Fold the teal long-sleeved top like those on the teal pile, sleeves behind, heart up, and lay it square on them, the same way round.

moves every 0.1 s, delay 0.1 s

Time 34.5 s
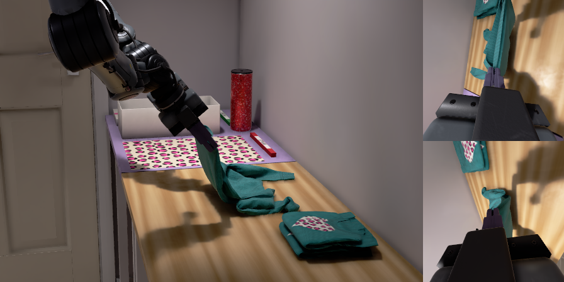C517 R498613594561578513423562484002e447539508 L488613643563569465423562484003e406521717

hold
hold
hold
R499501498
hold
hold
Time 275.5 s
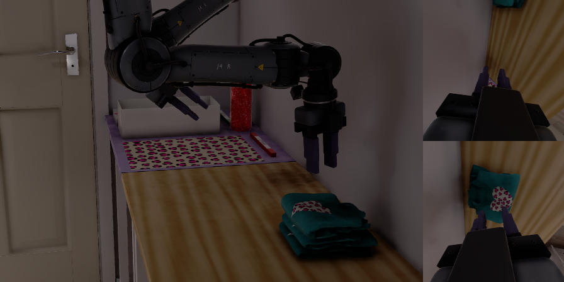C517 R555613561508600502418508443038e467552525 L494597615575564516437576487023e516524660

R496508501499482501500
R497507501499482500503
R497508501498482500500
R497508500498482501504
R497508501499482501500
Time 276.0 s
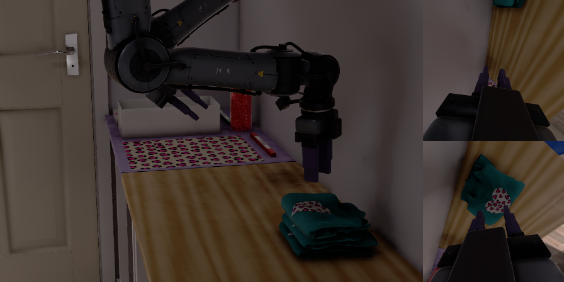C517 R553618562506600502445505416048e467552525 L494597615575564516437577487023e516524660

R497508501499482500504
R497508500499482500500
R498507500499482501504
R497507501499483501500
R497508501498483500504
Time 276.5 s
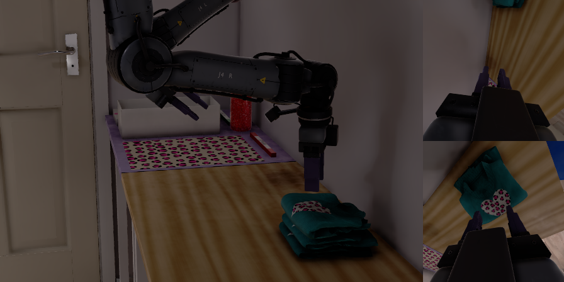C517 R551622562505600502474503403057e468552524 L494597615575564516437577487023e516524660

R496508500498482500500e507499492
R497508500499482501500
R498510500499485501500
R498513501499488502500
R497514501500489502500
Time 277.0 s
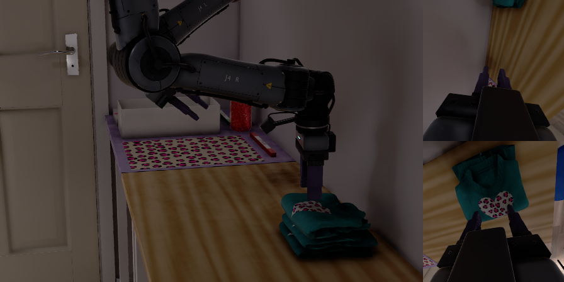C517 R550627563503600500507500400061e471551521 L494597615575564516437577487023e516524660

R498513501500490502500
R498512500499494502500
R500509500500498501500
R500507500
R500507500
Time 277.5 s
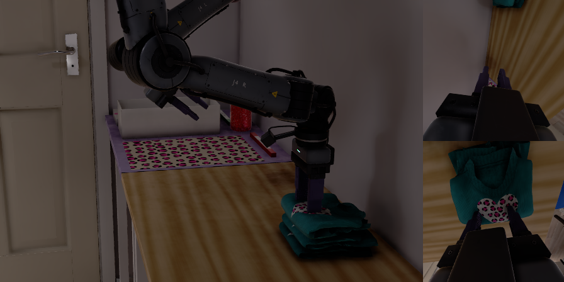C517 R549633563500600500521500402061e475551521 L494597615575564516437577487023e516524660

R500507500
R500508500
R500508500
R500507500
R500504500
